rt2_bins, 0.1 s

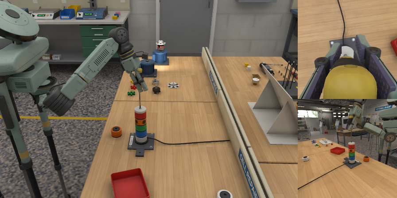R 732 -82 321, 41 -10 -91, -14 -99 4, 26. Base. Camera 838 -1132 848, -7 87 -49, 100 7 -2

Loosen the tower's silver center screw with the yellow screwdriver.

0 128 129 128 128 128 142 255 128 128 128
